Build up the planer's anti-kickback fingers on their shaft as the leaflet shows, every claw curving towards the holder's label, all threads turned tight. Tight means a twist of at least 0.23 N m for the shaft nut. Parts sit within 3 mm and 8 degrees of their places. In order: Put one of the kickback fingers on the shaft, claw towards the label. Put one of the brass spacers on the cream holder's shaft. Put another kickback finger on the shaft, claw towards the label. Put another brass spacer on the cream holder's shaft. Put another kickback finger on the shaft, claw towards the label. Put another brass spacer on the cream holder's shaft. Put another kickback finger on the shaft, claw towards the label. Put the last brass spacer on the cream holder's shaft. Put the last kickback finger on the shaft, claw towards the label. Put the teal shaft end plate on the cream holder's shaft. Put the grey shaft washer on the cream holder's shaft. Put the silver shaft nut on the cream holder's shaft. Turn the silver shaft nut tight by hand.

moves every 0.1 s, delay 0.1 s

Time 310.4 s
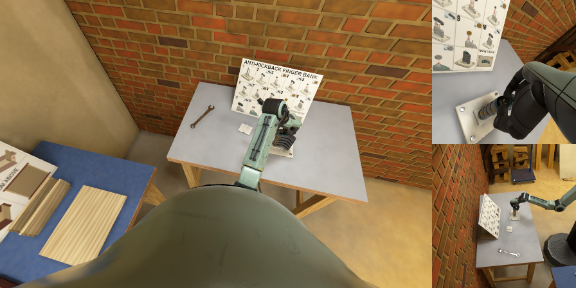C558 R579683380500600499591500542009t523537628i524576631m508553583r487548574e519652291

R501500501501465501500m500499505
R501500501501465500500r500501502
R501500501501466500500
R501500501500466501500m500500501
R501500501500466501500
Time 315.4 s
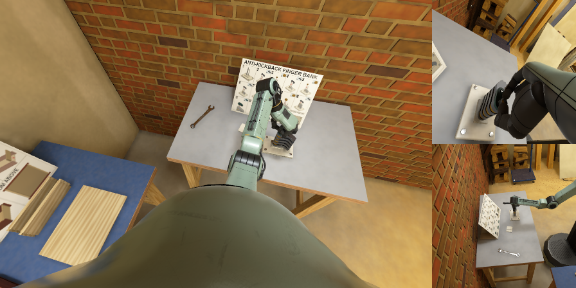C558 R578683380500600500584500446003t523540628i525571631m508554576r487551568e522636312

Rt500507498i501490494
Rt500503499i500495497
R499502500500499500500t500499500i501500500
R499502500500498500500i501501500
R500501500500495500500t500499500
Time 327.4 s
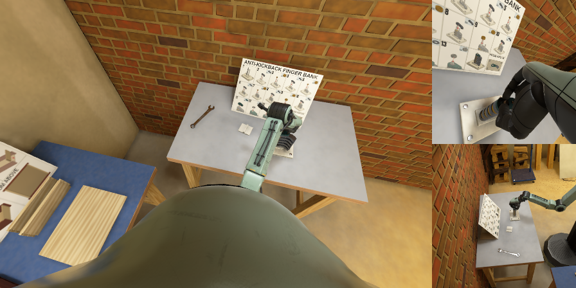C558 R579683381500600500586500550003t521540628i524571631m508554576r487552568e520653288

R501501496499510500500
R501501496499511500500
R501501496499511500500
R501501496500510500500t506520490i504480488
R501501496500510500500
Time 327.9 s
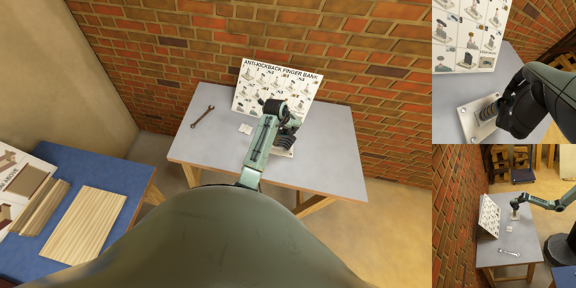C558 R579683381500600500594500534003t521540628i524571631m508554576r487552568e520652290

R501501496499511500500
R501501496499510500500
hold
hold
R501501496500504501500
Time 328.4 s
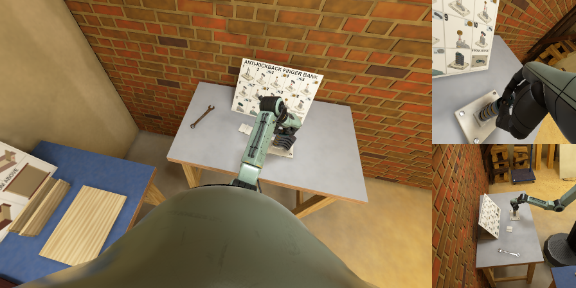C558 R579683380501600500597499523003t520540629i525571631m508554576r487552568e519651293

R500501496500507501500
R500501496499508500500
R500501496499508500500
R500501495499508501500
R500501495500508501500t508521489
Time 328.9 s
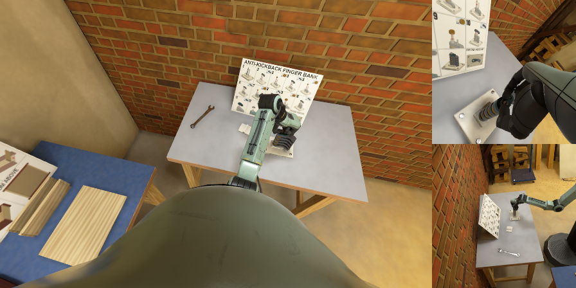C558 R579683380500600500599500513004t519540629i525571632m508554576r487552568e519650294

R500501495500506500500
hold
hold
R500502496499500501500t507516492i502484491
R500502497499498501500t503506498i501494497
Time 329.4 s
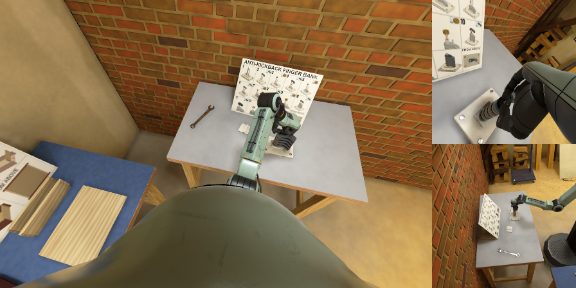C558 R579683381500600500600500509004t519539629i524571632m508554576r487552568e519649296

R499502497499497500500t500499500i501500500
R499502497500496500500i501501500
R500502498500495500500i500501500
R500501499500496500500t500498500i500501500
R500501500500498500500t500496500i500504500
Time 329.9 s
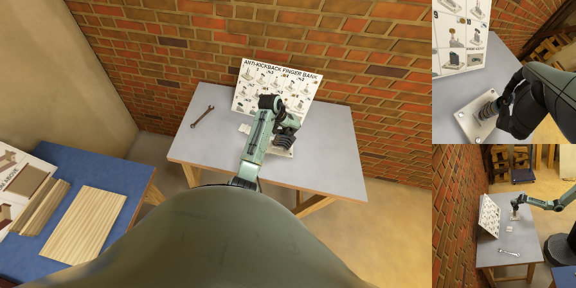C558 R579683380500600500599500517006t519538629i525572632m508554576r487552568e519650295

Rt501493500i499509499m500499504r500499503
Rt502493500i498512499m500499508r500499506
Rt502496500i497510499m500498509r500499506
R500498500t502499500i498503500m500500507r500499506
R500492500t501501500i499498500m500500505r500498505
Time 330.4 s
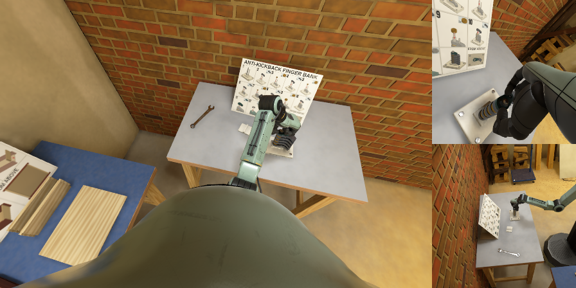C558 R579683380500600500599500517019t521531629i523585630m508552585r487550574e519650294

R499485500500499500500r500498505
R497480496500495500500i500497500m500500502
R495478490500491500500
R492478485500487501500i500499500
R490478483500485501500
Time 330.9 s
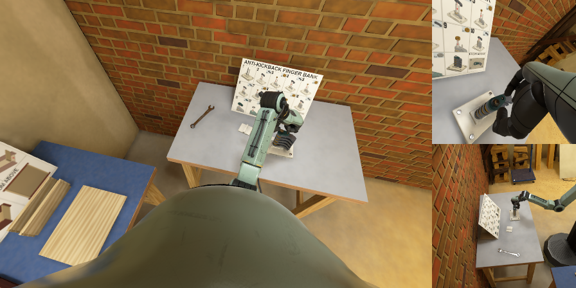C558 R577673377500600500596500530016t522532629i523581631m508552589r487548579e519652291

R491481483499485500500
R492484486499487500500
R494488490500490500500
R497493493500494500500
R499497496500497501500
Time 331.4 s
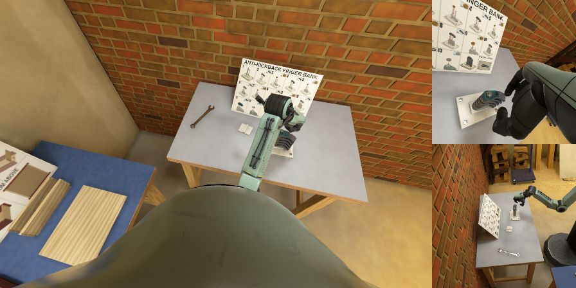C558 R573665370501600500587499549016t522532629i523581631m508552589r487548580e518655286

hold
hold
hold
R502505506499502500500t500503500i500496500
R506512512499504500500t500501499i500498499
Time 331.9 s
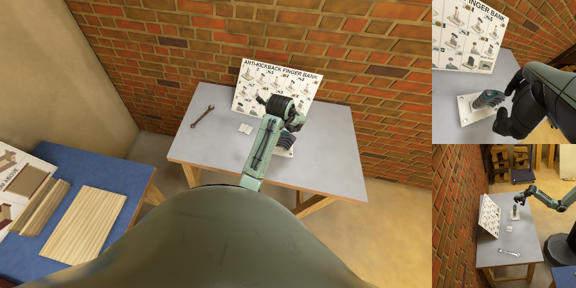C558 R573665371500600500587500549015t522532629i523580631m508552589r487548580e519654286

R511519519500505500500t501507497i501493497m500500498r500500498
R513523522500506500500t500501500i500498500m500500501r500500501
R511522519501505499500t500501500i500498500m500500501r500500501
R507519513501504499500t501505499i501494499m500500498r500501498
R503516507t500500501i500501501m500500501r500501500
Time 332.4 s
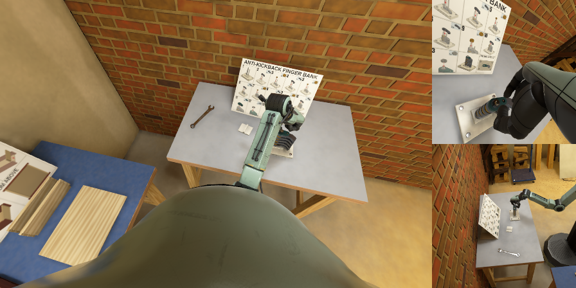C558 R578676379500600499591501541009t522536628i524576630m508552589r487548580e520652290

R501515502r500500501
R500515500
R500512500
R500507500
hold
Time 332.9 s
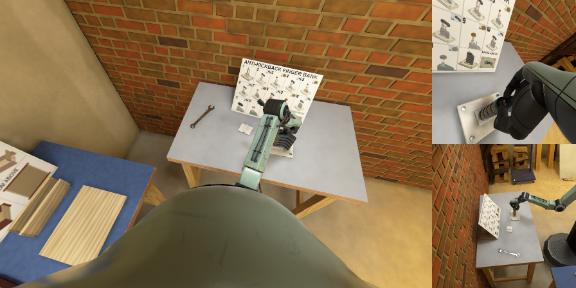C558 R579683381500600500591500541009t522536629i524577631m508552590r487549580e520652290

hold
hold
Rt500504500i500496500
R500500499t500505500i500495500
Ri501495500
R500500500500501500500t500498500i501495500
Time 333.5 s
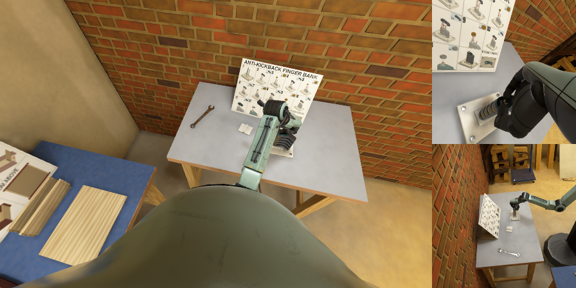C558 R579683381500600500591500541004t522539629i524573631m508552590r487549580e520652290

Rt500500498i500496498m500500499r500500499
R500500500t501509495i502489494m500500497r500500497
R500500499500504500500t502517491i503483489m500499496r500500496
R499499499500507500500t502518491i504482489m500500496r500500496
R499499498500509500500t503520491i504480489m500500496r500500496
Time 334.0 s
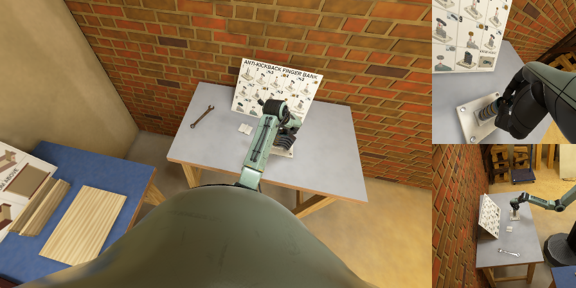C558 R579683381500600500593500536003t522540627i524571630m508552587r487549577e519652290

R500499498500510500500m500500496r500500497
R500500497500510500500i504480488m500500496r500500497
R500501497500510500500m500500496r500501497
R500501497499511500500
R500501497499511500500m500500496r500501497
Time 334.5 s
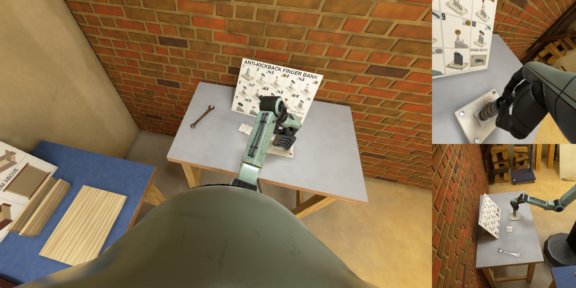C558 R579683380500600500598500520002t521540628i526571631m508552580r487549572e519651293

R500501497500510500500
R500501496500510500500m500501497r500501497
R500501496500511501500
R500501495499511501500
R500501495499511500500
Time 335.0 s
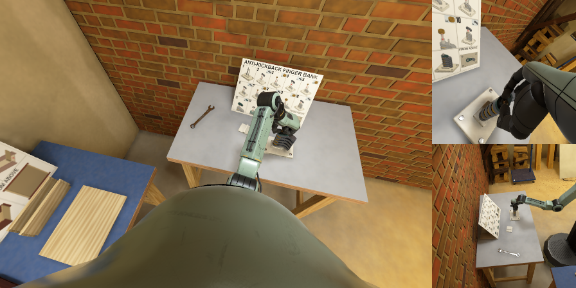C558 R579683380500600500600500500003t518540629i526571632m508553576r487551568e519648298

R500501494499510500500t508520489m500501499r499501500
R500501494500507500500
hold
hold
R500501496499500501500t507516492i501484490
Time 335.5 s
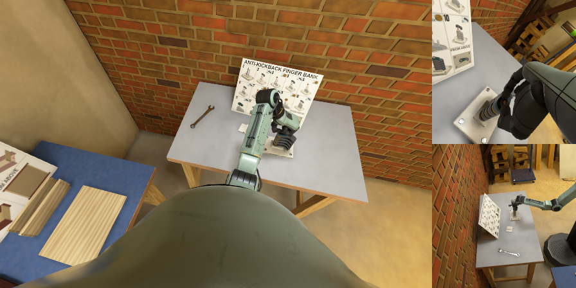C558 R579683380500600501600500492004t517540628i526571632m508554575r486552568e519646299

R499501497499499501500t503505498i500494497
R499501497500497500500t500499500i501500500
R499501496500496500500i501501500
R500501497500496500500t500499500
R500501500500496500500t500498500i500501500
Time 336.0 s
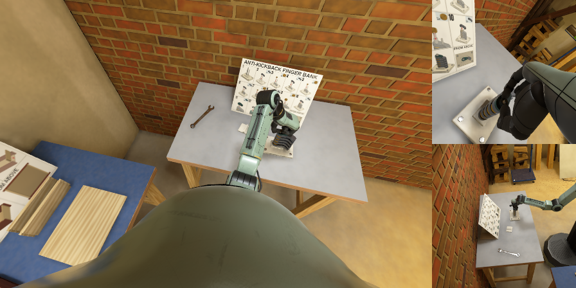C558 R579683380500600500600500498005t517539628i526573632m508554575r486552568e519647299

Rt500496500i501503500
R500500500500499500500t501494500i499508499m500499504r500499503
Rt503493500i499511499m500498508r500499506
Rt504496501i497508499m500498509r501499506
R500499500i498502500m500499508r501499506
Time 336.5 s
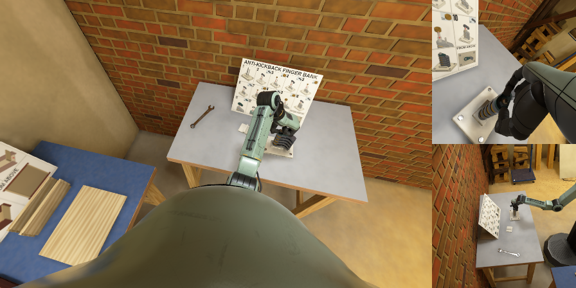C558 R579683380500600500600500501016t519532628i525582631m508552581r486550572e519648298

R500493501t502500500i498498500m500501506r500499505
R500485500500499500500r500498505
R497479495500496500500m499501502r500499503
R494478490500492500500
R492478486500487500500m500500501
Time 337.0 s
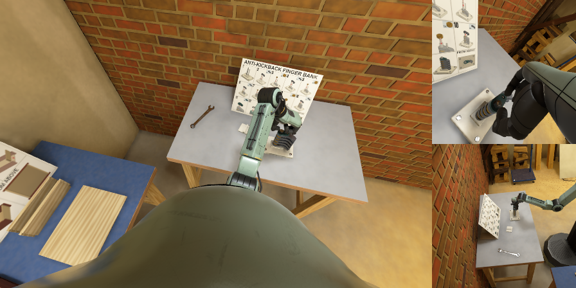C558 R578676379500600500600500505017t522531628i523581631m508553589r487548579e519648298

R491478483500484500500
R491481483500485500500
R492484486499487500500
R494488490499490501500
R496493493500494501500
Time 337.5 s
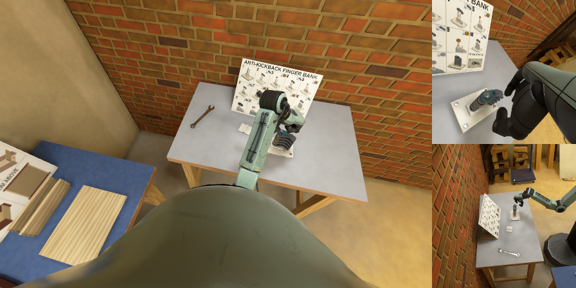C558 R573665371500600500595500532016t522531628i523581631m508553589r487548579e518653289

R498497497500497500500
hold
R500500500
hold
hold
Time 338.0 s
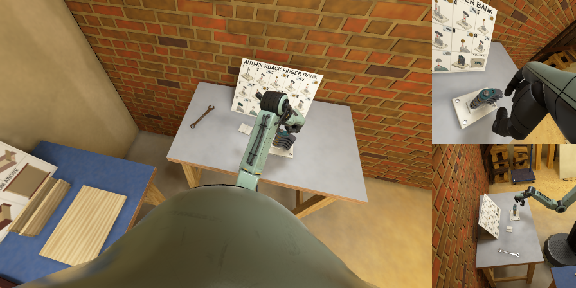C558 R573665370500600500594500535016t522531628i523581631m508553589r487548579e518654288

hold
hold
hold
hold
hold
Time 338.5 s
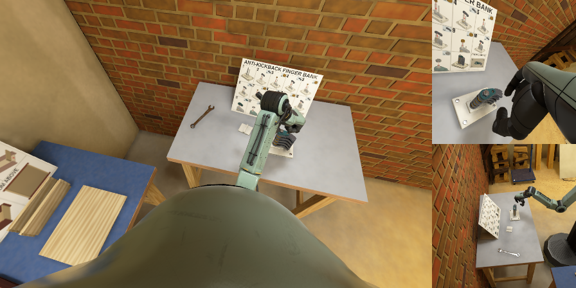C558 R573665370500600500594500535016t522531628i523581631m508553589r487548579e518654288

done
